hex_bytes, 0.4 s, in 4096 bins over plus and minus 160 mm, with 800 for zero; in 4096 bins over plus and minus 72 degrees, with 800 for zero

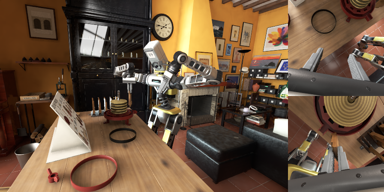R -118 188 1125, -1 100 0, -98 -1 19, 10. L 107 119 790, -43 88 20, 41 0 91, 62. Base. Camera 425, 0 20 98, 100 -2 0

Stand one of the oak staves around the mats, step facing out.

9FA6047FD80E806900FFF800800800800800800704800800800
